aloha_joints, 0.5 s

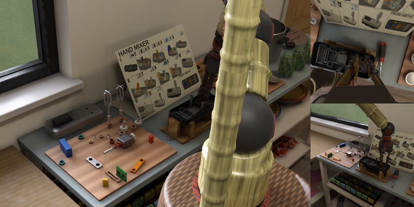R joints 55 54 23 57 15 42 -78, 508 -593 116, 19 4 -98, 21 -98 0, 23. Torso joints 377. Base. Camera -300 695 1038, 53 -64 -55, -75 -66 5
[0.959, 0.941, 0.402, 0.999, 0.269, 0.739, -1.369, 0.18, 0.377, 0.000, 0.000, 0.000]

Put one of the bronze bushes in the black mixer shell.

[0.898, 0.987, 0.349, 0.944, 0.034, 0.846, -1.346, 0.18, 0.377, 0.000, 0.000, 0.000]
